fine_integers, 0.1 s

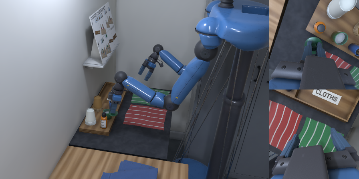R 515 -210 182, 35 33 -88, 69 -73 0, 94. L 556 267 162, 17 10 -98, 47 -88 -1, 17. Base. Camera 8 1572 1101, 27 -83 -49, -94 -33 4
51463,-20968,18248,-26762,-10627,-6847,9400,55570,26726,16165,-29829,-7388,-2980,1677,0,0,0

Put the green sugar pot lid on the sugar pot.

51511,-20979,18213,-26757,-10623,-6843,9400,58057,22619,15437,-29626,-8179,-2939,1015,5,11,1
